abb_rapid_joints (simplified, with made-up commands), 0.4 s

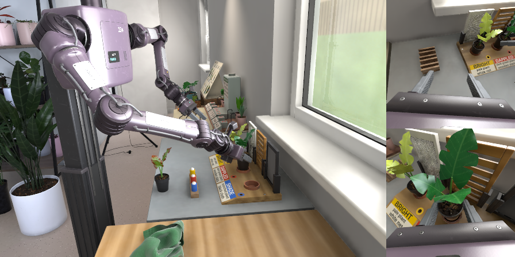R joints 40 14 -69 60 -21 -4 -142, 582 102 78, 41 69 -59, 86 -51 0, 55. L joints 15 96 -89 128 34 -27 -108, 348 357 157, 72 -1 -69, -1 -100 0, 76. Torso joints 940. Base. Camera 700 -906 522, -29 91 -30, 96 29 -5
T_ROB_R: MoveAbsJ [39.9,13.7,-69.3,59.9,-20.6,-4.3,-141.6], v10, fine, tool0;
T_ROB_R: g_MoveTo 54.8;
T_ROB_L: MoveAbsJ [15.2,95.9,-88.6,128.3,34.1,-27.4,-107.7], v10, fine, tool0;
T_ROB_L: g_MoveTo 75.9;
Set_torso [940.1];
Set_base [0.0,0.0,0.0];

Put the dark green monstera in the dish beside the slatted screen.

T_ROB_R: MoveAbsJ [39.6,11.9,-70.2,55.7,-19.3,-1.9,-142.8], v50, fine, tool0;
T_ROB_R: g_MoveTo 52.0;
